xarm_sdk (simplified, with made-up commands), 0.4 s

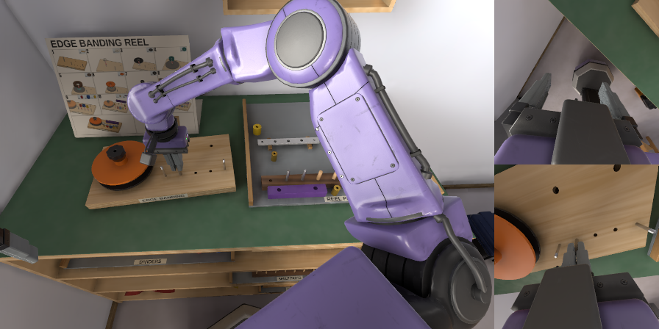R 549 -80 874, 1 0 -100, -49 -87 0, 7. L 427 277 951, 0 0 -100, 0 -100 0, 94. Base. Head -31 52. Camera 112 -39 1382, 53 -32 -79, -52 -85 0
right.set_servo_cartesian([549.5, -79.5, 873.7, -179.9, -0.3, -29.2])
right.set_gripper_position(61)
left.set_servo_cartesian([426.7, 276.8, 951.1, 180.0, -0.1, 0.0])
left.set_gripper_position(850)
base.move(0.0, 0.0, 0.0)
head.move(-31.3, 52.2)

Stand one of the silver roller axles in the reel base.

right.set_servo_cartesian([550.2, -80.1, 855.4, -180.0, -0.2, -29.2])
right.set_gripper_position(0)
left.set_servo_cartesian([428.2, 276.6, 950.5, 180.0, -0.1, 0.0])
head.move(-31.5, 52.2)
